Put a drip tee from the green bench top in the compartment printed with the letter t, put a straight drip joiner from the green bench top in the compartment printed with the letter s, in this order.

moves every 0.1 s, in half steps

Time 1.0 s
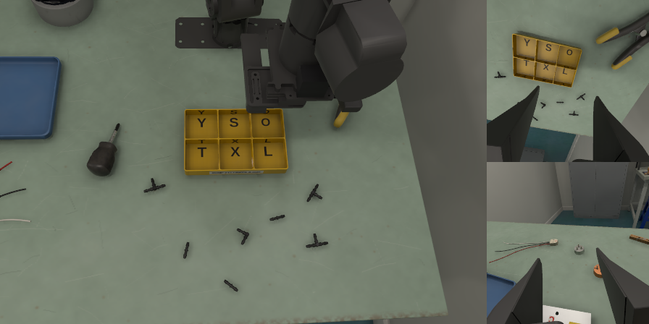C567 R344620317540519410408500460075 L518610329499600501600501504075

L500500500500500500460
L489506496495498498460
L473516488489496496460
L451528481481494493479
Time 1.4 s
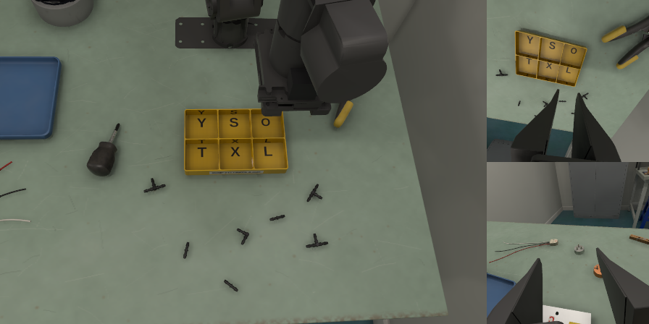C567 R344620317540519410409500460075 L514612327500600497600500505021

L435536475473492490500
L424542469468490488500
L419548463466488489500
L420554460465488490500
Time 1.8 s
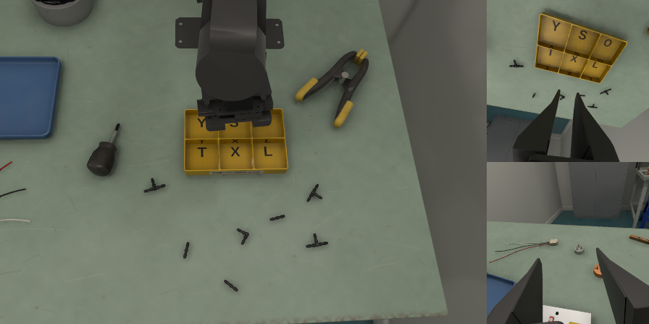C567 R344620317540519410408500460075 L499621321507597477599495512021

L423558463465488490500
L424560465465488490500
L429558465466488489500
L434556467465488490500
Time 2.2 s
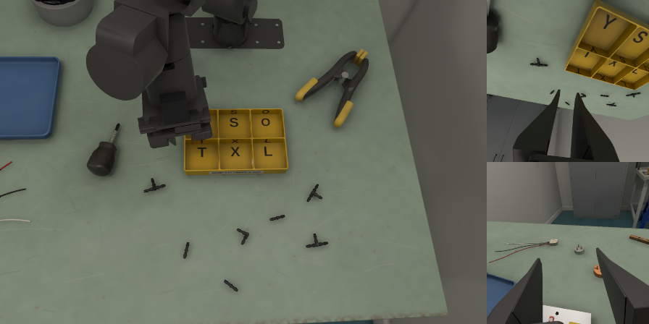C567 R344620317540519410408500460075 L484632313515588455598493520021

L441558472465486490500
L453556480466488489500
L466548483468490488500
L480534485473490490500
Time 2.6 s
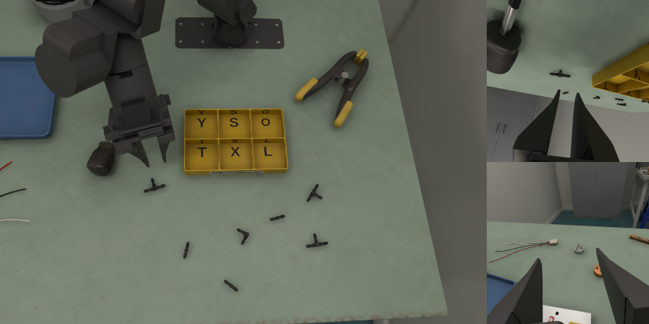C567 R344620317540519410408500460075 L475641309524575438595493529021

L489524490480492494500
L495516494488496497500
hold
hold
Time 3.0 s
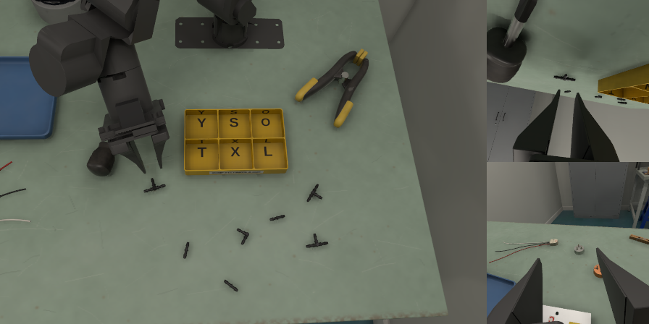C567 R344620317540519410408500460075 L474643307527570433595494532021

hold
L503514501502500499500
L504522498503502501500
L502528495503502503500
L502530490502500504500
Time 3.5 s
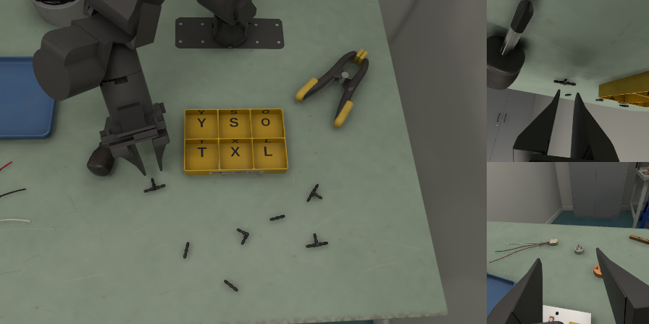C567 R344620317540519410408500460075 L474645307526570434595494531021

L499530489
L500528491501502502500
L501524493
L503518497
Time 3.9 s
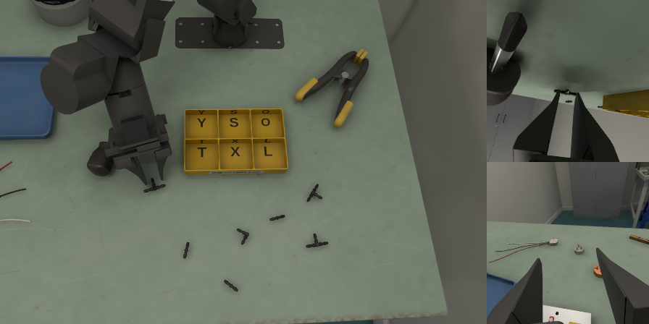C567 R344620317540519410408500460075 L474649305525571434595495531021

L498510496
L496506495500500500500
L496504495500500500478
hold
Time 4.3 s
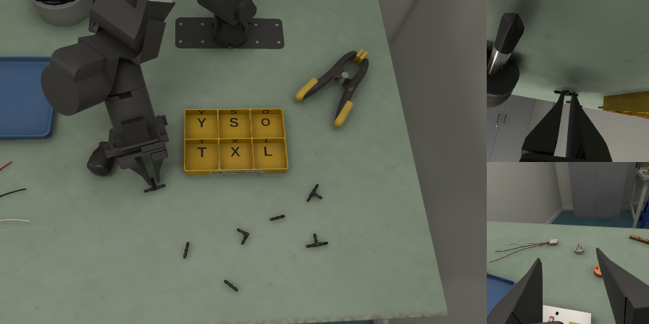C567 R344620317540519410408500460075 L474649305525570433595495531011

hold
hold
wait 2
L504470498501502502500
L515438504501508502500
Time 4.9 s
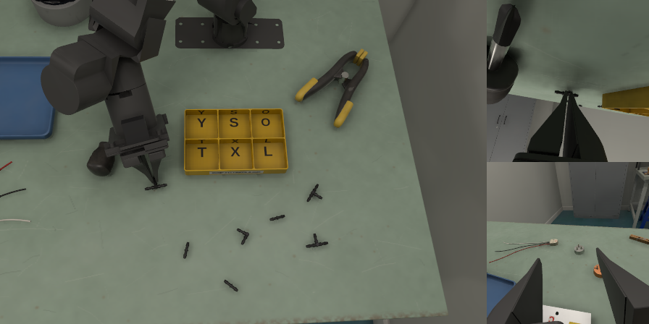C567 R344620317540519410408500460075 L475647305524571434595495530003

L537434523502516504500
L557454537502522504500
L569482545501524502500
L569504545503522501500
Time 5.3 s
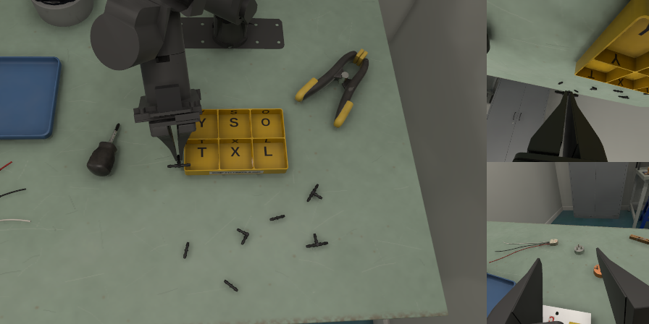C567 R344620317540519410408500460075 L486639311514571431599497516003

L551518534503518501500
L530524521503514501500
L512518512501510502500
hold
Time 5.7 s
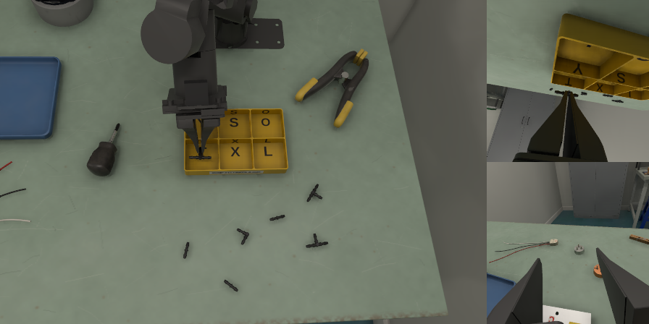C567 R344620317540519410409500460075 L491642315508573432600497508003

L500500500
hold
L499502498
L502514499500500500500
L503528501503500501500
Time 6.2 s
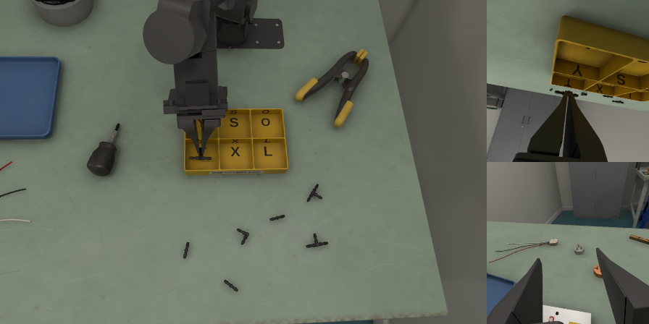C567 R344620317540519410408500460075 L492643315508572432600497509003

L502536504
L502534504
L501528502
L499520498
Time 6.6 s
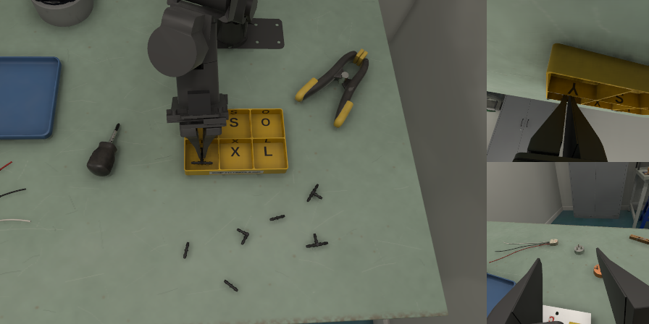C567 R344620317540519410408500460075 L492648315508573432600497509003

L499510498
L499502498498500501510
hold
hold
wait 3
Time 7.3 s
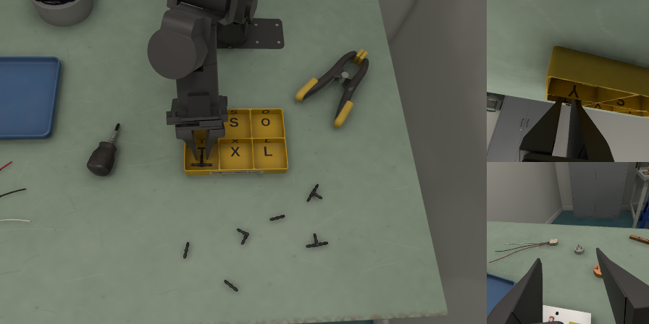C567 R344620317540519410408500460075 L492649315508573432600497509013

L499468487500504500500
L494438472501508502508
L490432441503514503500
L488456417505520502500
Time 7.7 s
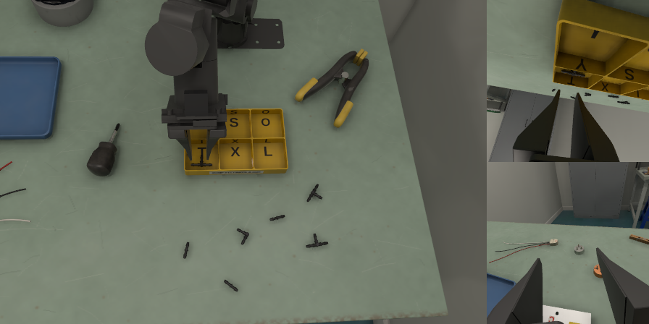C567 R344620317540519410408500460075 L491642312505574433600498505021

L490484401507524501500
L487498391505524502500
L485506392501522502500
L485516401501520502500
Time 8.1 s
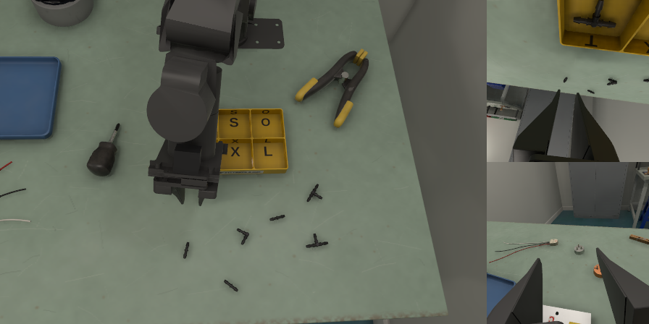C567 R344620317540519410408500460075 L488640291494578437599499489021

L490522425501516502500
L494522445500512500500
L496512469
hold
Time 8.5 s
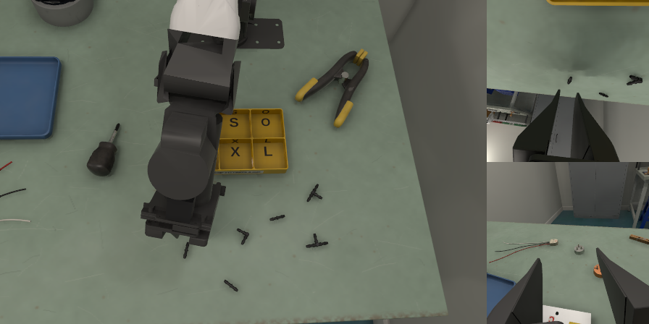C567 R344620317540519410408500460075 L487644282489579440598499481021

L500496485496502502500
hold
hold
L499508478
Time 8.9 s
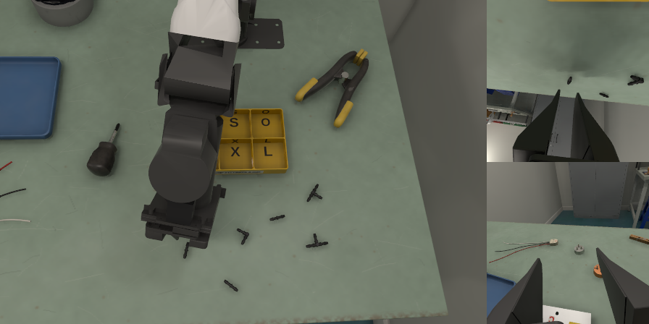C567 R344620317540519410408500460075 L487644281489579440598499481021

L498520472
L498526472496502502500
L497522475
L498516477
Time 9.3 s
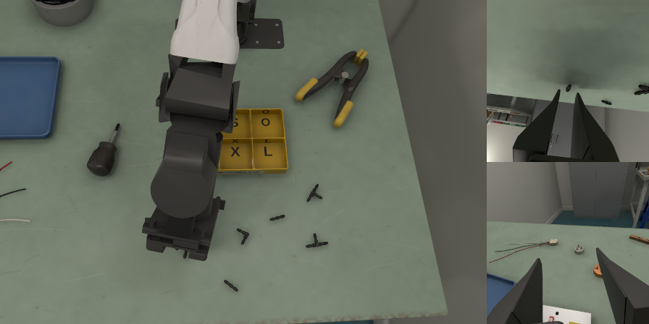C567 R344620317540519410408500460075 L487648279489579440598499480021

L498510481
L497504488
L499502494498500501478
L500504496
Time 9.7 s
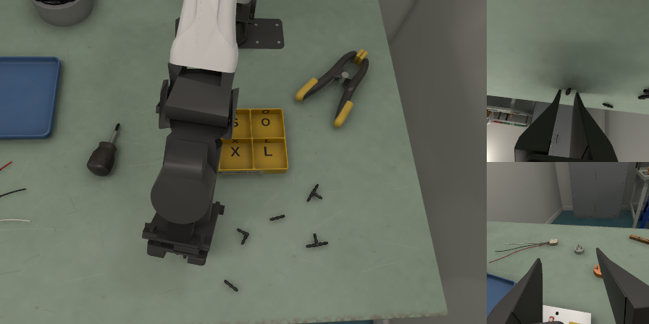C567 R344620317540519410408500460075 L487650277489579439598499481009

hold
hold
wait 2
L506474508498504501500
L513448523498508501500
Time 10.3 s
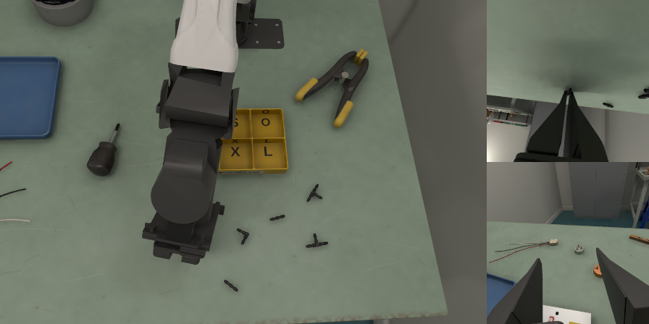C567 R344620317540519410408500460075 L487649278488579439598499480005

L519440551497514503500
L523456573497518503500
L527476596499520503500
L525488605501522502500
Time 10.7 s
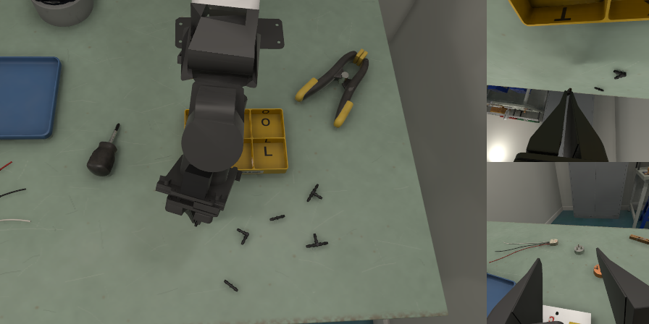C567 R344620317540519410408500460075 L491640289481577439595500470005

L524494610501520502500
L527498611502518504500
L528502613502518504500
L527506611502518504500
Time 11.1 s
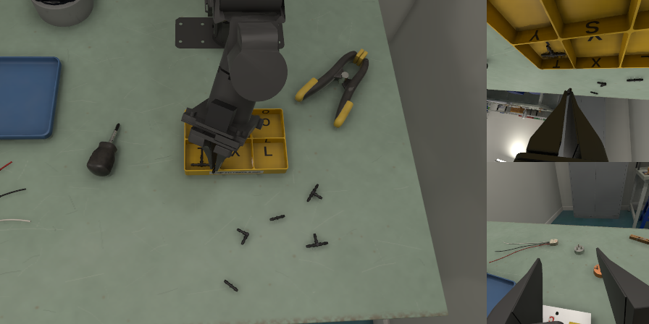C567 R344620317540519410408500460075 L496638306473575440591500460005

L522512604501518506500
L516518592501518506500
L510522570503516505500
L504520547503514505500
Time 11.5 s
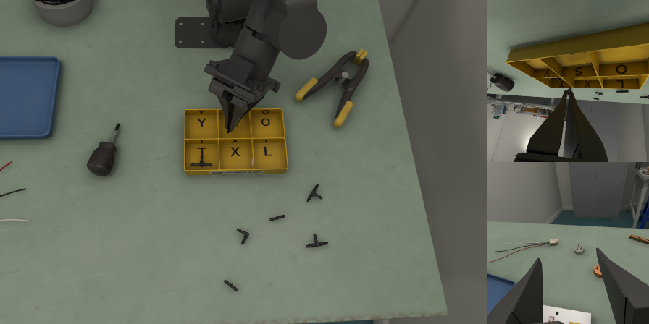C567 R344620317540519410408500460075 L501640325465574442586501449005

L499514527
L497510517502506504500
hold
hold
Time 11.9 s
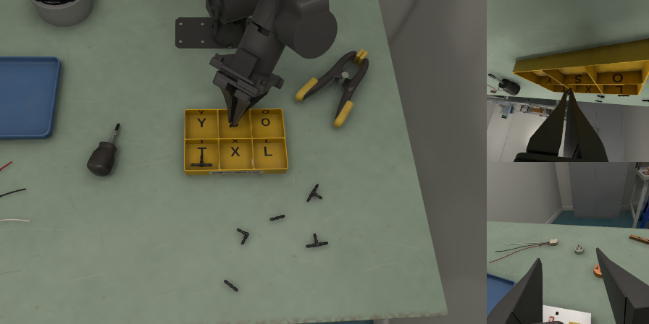C567 R344620317540519410408500460075 L502641327462573443584502445005

L500520509504502498500
L503534507503502497500
L503540505
L500536504
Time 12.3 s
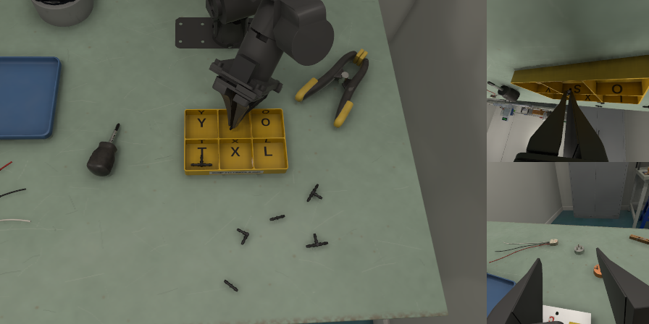C567 R344620317540519410408500460075 L502645328462574444583501445005

L501526502501500497500
L501518502
L502508499
L500504500501498502510
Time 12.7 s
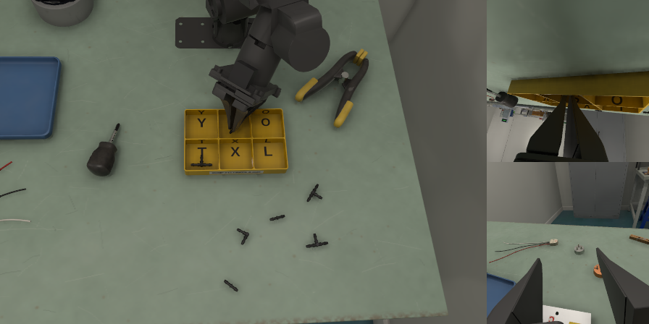C567 R344620317540519410408500460075 L502648328462574445583501444005

L500502500501498502509
L499502498500500500500
hold
L500502500
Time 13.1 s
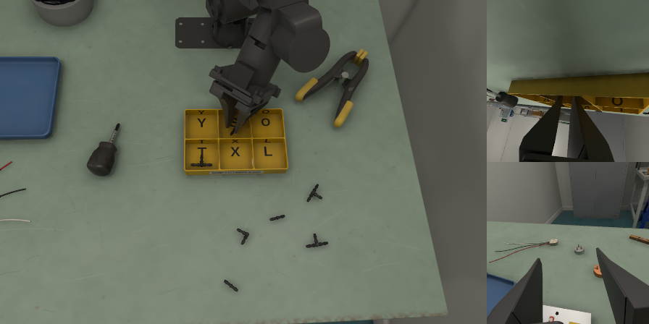C567 R344620317540519410408500460075 L502649328462574445583501445014

hold
hold
L499478498498500501500
L500452500498500501540
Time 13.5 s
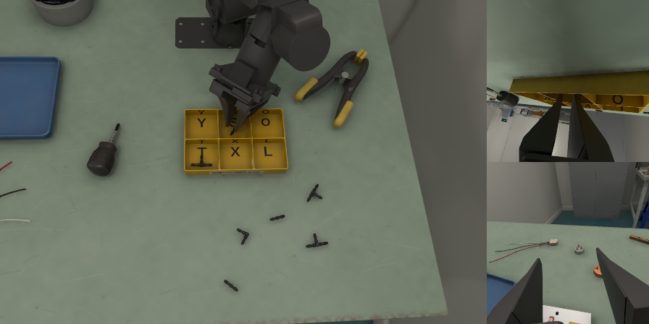C567 R344620317540519410408500460075 L502647328462574445583502445014

L503428507497502499540
L510416513496502500540
L515418524496500502537
L516428530
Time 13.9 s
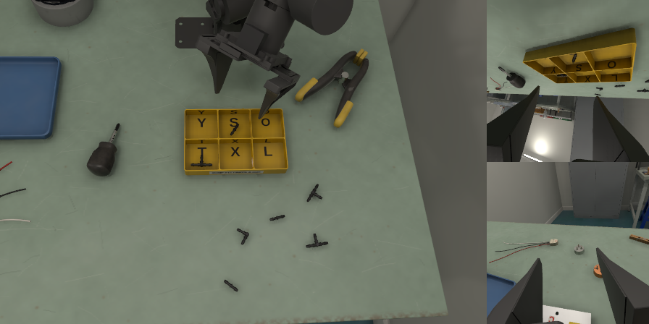C567 R344620317540519410408500460075 L504633332462574444584501445074

L513446529
L509460520
L505476511
hold
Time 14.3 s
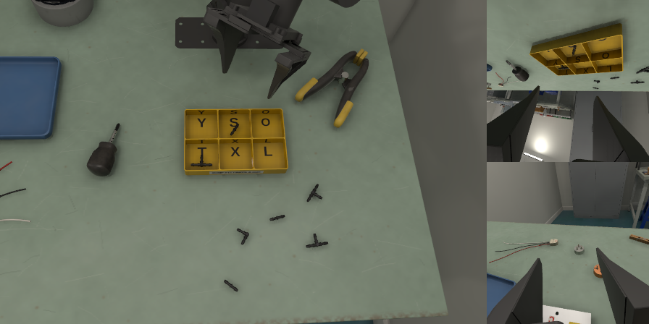C567 R344620317540519410408500460075 L506627335462574444584501445074

L498492501
hold
hold
hold
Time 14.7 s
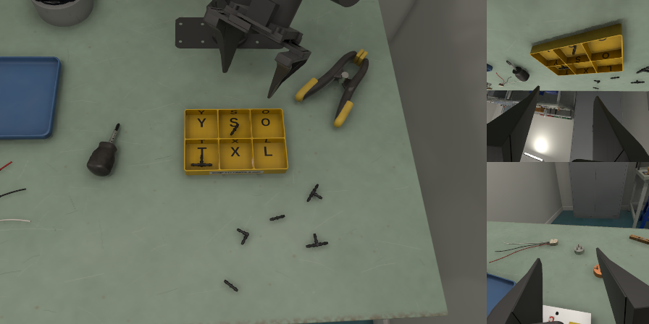C567 R344620317540519410408500460075 L506627336462574444584501445074

hold
hold
hold
